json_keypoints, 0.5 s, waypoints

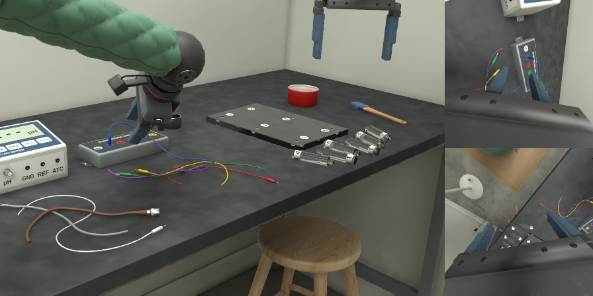R 630 121 271, 0 0 -100, 0 100 0, 110. L 737 498 98, 53 40 -75, 79 11 61, 46. Camera -342 426 444, 94 -9 -34, -8 -100 4
{"right": {"points": [630.4, 121.3, 390.9, 630.0, 56.1, 271.0, 630.2, 186.1, 270.8]}, "left": {"points": [674.2, 450.3, 188.4, 763.1, 501.6, 118.1, 711.5, 494.6, 78.3]}}

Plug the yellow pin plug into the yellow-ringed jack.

{"right": {"points": [630.9, 121.5, 390.5, 630.6, 56.3, 270.7, 630.8, 186.3, 270.4]}, "left": {"points": [680.5, 409.3, 169.2, 761.4, 466.2, 93.8, 702.4, 487.1, 74.6]}}
